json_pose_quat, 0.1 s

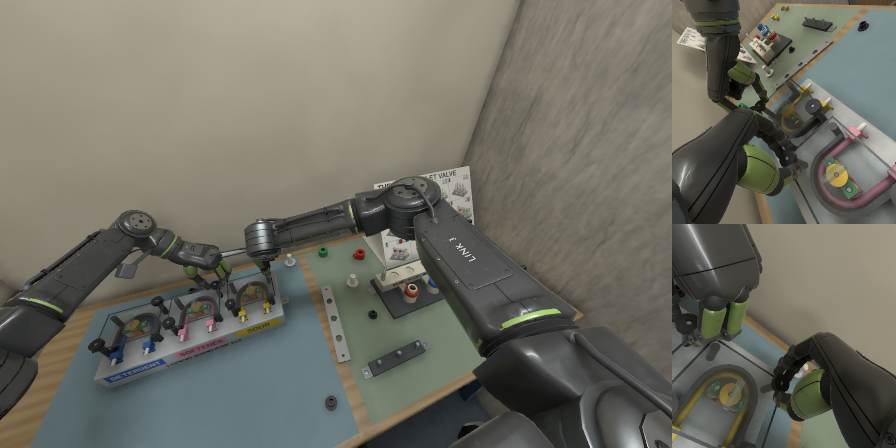R 578 -4 957, 0 0 -100, 100 1 0, 15, tips 10 32 123, 24 61 125, 6 62 124, -9 41 57, -21 40 52. L 579 132 959, 0 0 -100, 17 99 0, 16, tips 19 -32 124, 24 -63 125, 6 -62 125, -10 -41 57, -21 -40 52. Base. Camera 105 -31 1456, 73 -30 -61, -37 -93 0
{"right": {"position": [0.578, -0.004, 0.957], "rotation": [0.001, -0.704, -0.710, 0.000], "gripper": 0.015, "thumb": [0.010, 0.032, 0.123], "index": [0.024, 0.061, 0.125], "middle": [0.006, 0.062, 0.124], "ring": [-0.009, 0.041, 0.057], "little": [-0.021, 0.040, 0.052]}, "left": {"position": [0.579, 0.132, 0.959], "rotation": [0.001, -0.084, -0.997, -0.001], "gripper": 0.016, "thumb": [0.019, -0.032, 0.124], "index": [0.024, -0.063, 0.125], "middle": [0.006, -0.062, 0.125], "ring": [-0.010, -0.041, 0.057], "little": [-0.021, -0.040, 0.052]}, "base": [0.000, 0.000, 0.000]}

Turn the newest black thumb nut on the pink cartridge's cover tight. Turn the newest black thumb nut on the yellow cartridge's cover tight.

{"right": {"rotation": [0.001, -0.780, -0.626, 0.001], "gripper": 0.000, "thumb": [0.022, 0.052, 0.116], "index": [0.022, 0.050, 0.121], "middle": [0.005, 0.053, 0.120], "ring": [-0.010, 0.042, 0.056], "little": [-0.021, 0.041, 0.052]}, "left": {"position": [0.580, 0.131, 0.959], "rotation": [0.002, -0.196, -0.981, -0.001], "gripper": 0.000, "thumb": [0.013, -0.052, 0.117], "index": [0.022, -0.051, 0.121], "middle": [0.005, -0.054, 0.121], "ring": [-0.010, -0.043, 0.056], "little": [-0.021, -0.041, 0.052]}}
